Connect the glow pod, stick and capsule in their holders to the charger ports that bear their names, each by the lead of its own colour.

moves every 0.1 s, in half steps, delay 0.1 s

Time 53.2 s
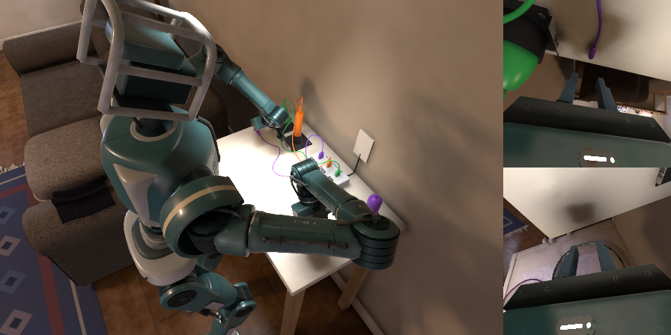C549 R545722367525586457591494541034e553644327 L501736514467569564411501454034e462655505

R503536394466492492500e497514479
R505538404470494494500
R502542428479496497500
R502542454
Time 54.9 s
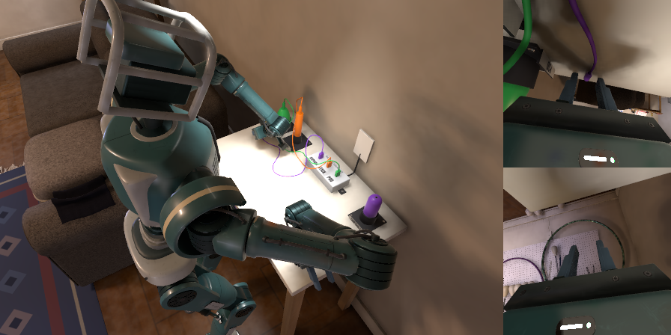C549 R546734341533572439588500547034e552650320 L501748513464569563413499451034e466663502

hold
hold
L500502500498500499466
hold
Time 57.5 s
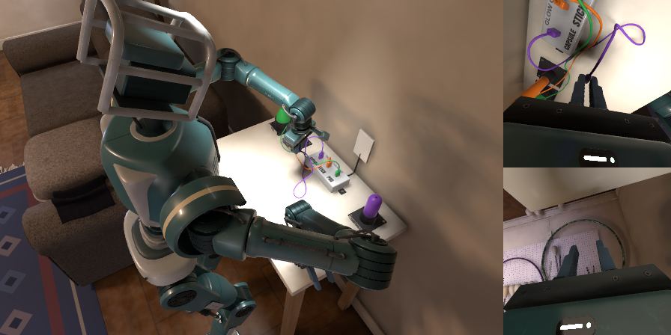C549 R546734341533572439588500547034e552650320 L537720456503599515432513428010e477654494

L566478408478490473500
L566478408478490473500
L566478408476490472500
L566478408476488472500
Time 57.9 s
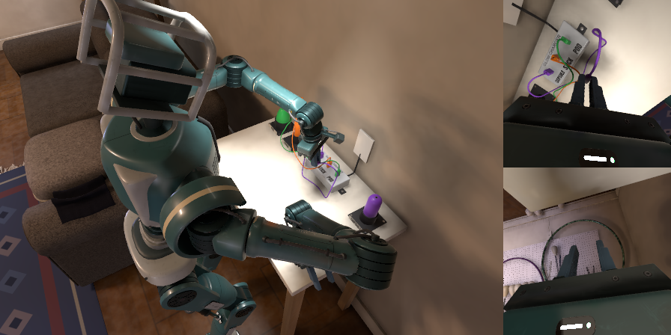C549 R546734341533572439588500547034e552650320 L551715436522598500440513421010e483657487

L568480408476488472500
L569480409476490472500
L571482410476490472500
L574482414476490472500
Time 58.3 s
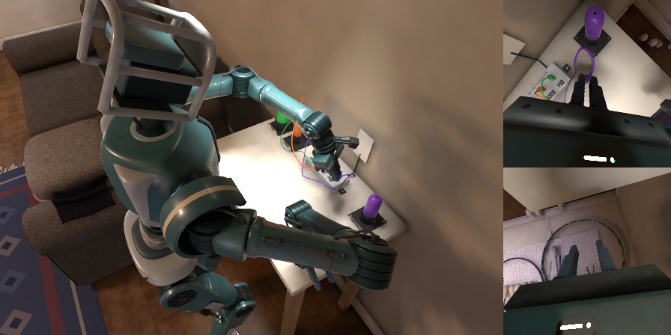C549 R546734341533572439588500547034e552650320 L566711417541590486449509414010e489660477

L574486418478490473500
L573490429479490474500
L564500451482492478500
L552508476486494482500
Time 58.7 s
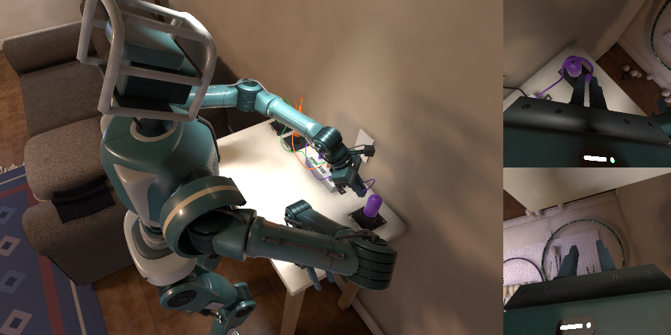C549 R546734341533572439588500547034e552650320 L581708399558578475458503410010e494664464

L529510494
L511504501
hold
hold
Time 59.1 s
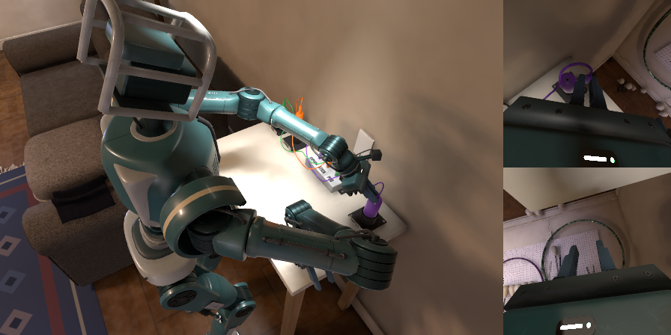C549 R546734341533572439588500547034e552650320 L588709396564572472460500408010e495667459

hold
L506502514
L513502529
L515504537
L514506536
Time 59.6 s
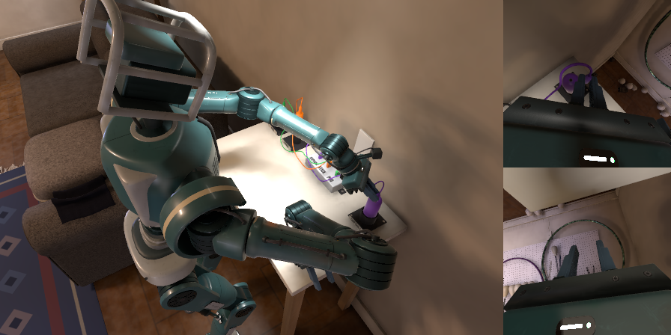C549 R546734341533572439588500547034e552650320 L589710399564572473460501408010e495667460

L509508527
L507510517
L505510509
L504512504
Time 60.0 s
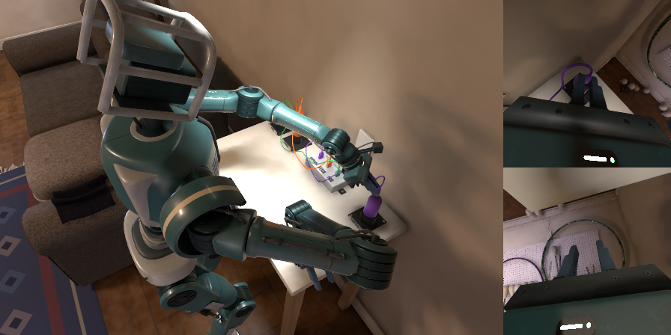C549 R546734341533572439588500547034e552650320 L592711405564572473460501408010e494667462

L504512502
L504512500
L503510499
L503510499
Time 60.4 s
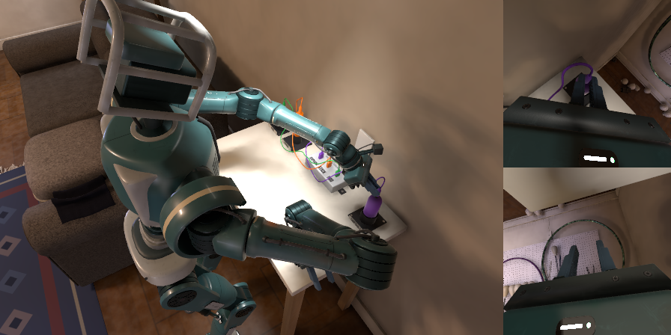C549 R546734341533572439588500547034e552650320 L592714405564572473460500408010e494668461

L502510501
L501512503
hold
L499510502
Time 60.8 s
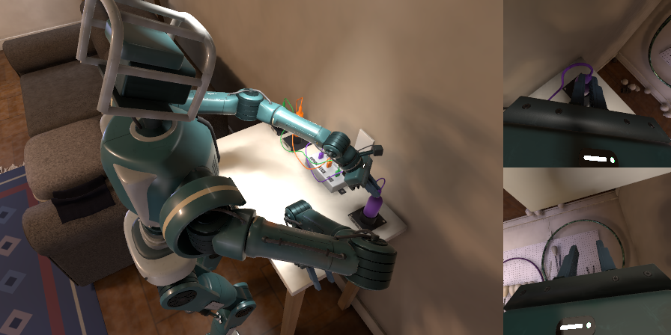C549 R546734341533572439588500547034e552650320 L593714405565571472460501408010e494669460

hold
hold
L499512502
L499516502
L499520502
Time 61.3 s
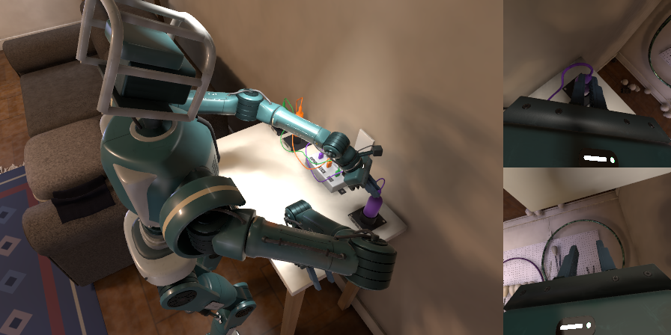C549 R546734341533572439588500547034e552650320 L593715405565571472460501408010e494669461

L501526503
L500530504
L498530504
hold
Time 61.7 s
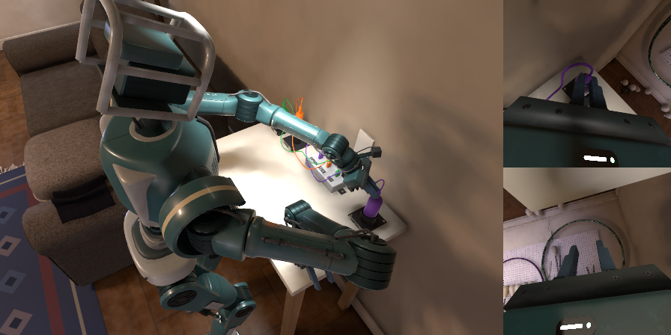C549 R546734341533572439588500547034e552650320 L593716405565570472460501408010e494670460

L501520503
L501512503
L504506502
L504504502501498503500
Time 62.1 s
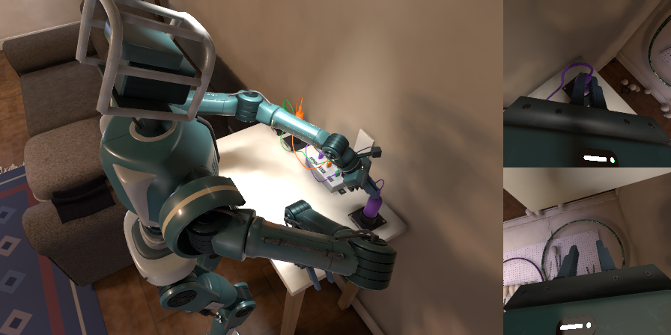C549 R546734341533572439588500547034e552650320 L593716405565571472460501408010e494670461

hold
hold
L501504503500500500524
hold
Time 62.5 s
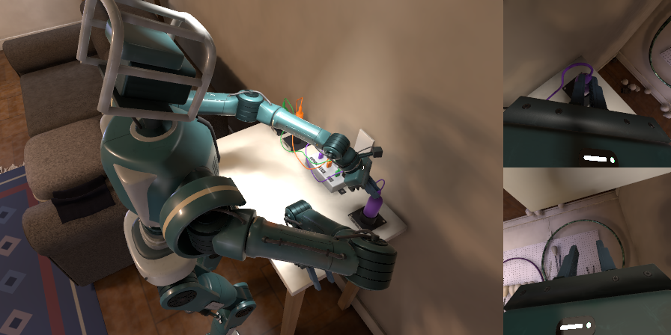C549 R546734341533572439588500547034e552650320 L593716405565571472460500408010e494670460

hold
hold
hold
hold
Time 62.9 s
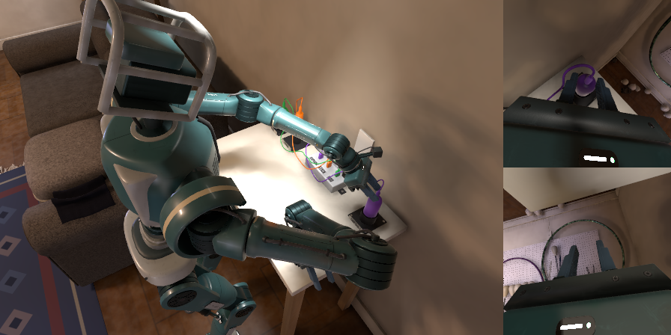C549 R546734341533572439588500547034e552650320 L593716405565571472460500408034e494670460

L497498501
L484482505
L468462511501500503500
L449450513503500508500e490466553
L436448513506500514500
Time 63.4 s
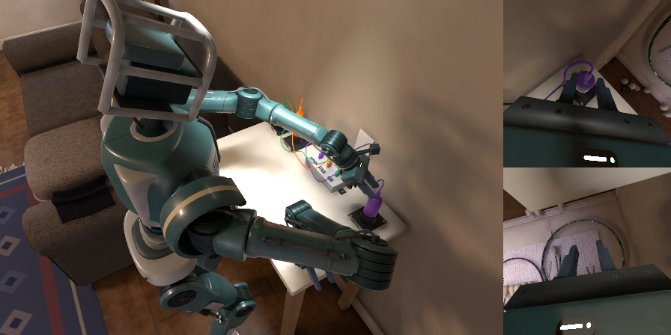C549 R546734341533572439588500547034e552650320 L590713406564572473460500408034e493668465

L421450506509500518500
L413456500508500520500
L407466494508500520500
L406476492508500520500
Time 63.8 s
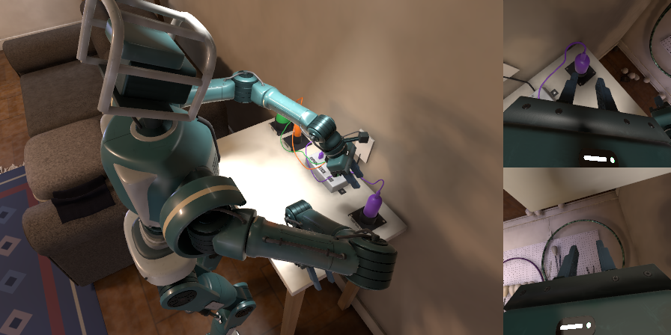C549 R546734341533572439588500547034e552650320 L574702408556580476460501408034e490660474

L411494490508500520500
L420512490506500519500
L445530493505500516500
L472538497504500511500
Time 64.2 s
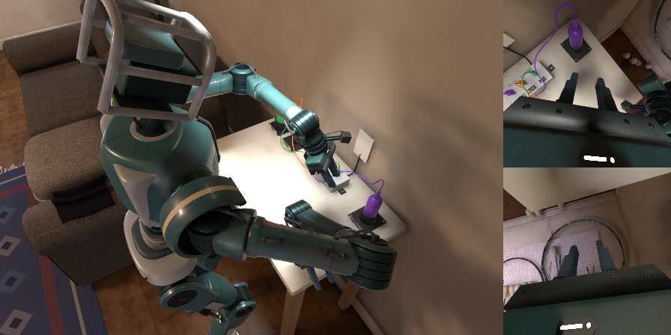C549 R546734341533572439588500547034e552650320 L556700406545587481460500408034e489657479

L490528497
hold
hold
hold
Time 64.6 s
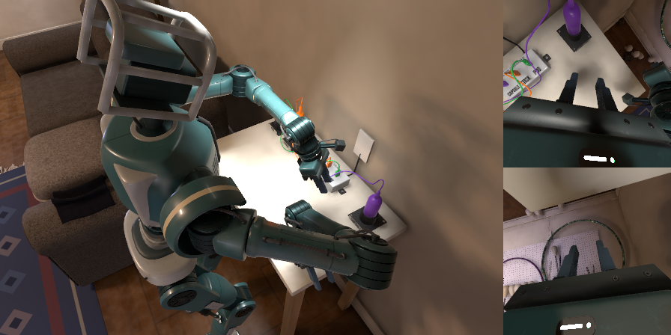C549 R546734341533572439588500547034e552650320 L552705405541589482460500408034e488659478

hold
hold
hold
hold
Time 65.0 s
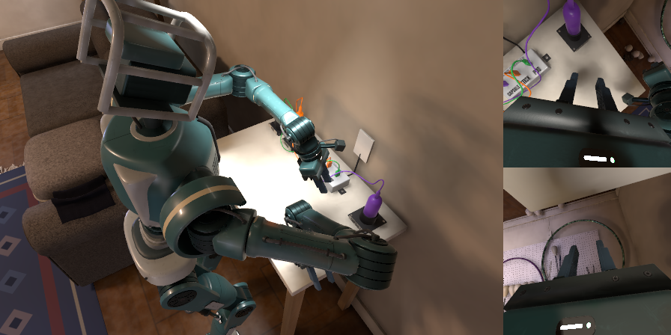C549 R546734341533572439588500547034e552650320 L552705405541590482460500408034e488659478

hold
hold
hold
hold
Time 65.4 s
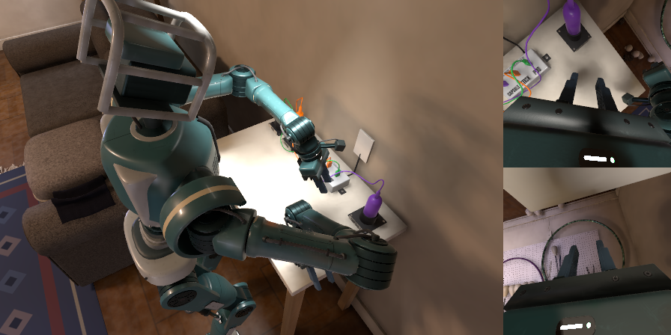C549 R546734341533572439588500547034e552650320 L552705405541590482460500408034e488659478

done
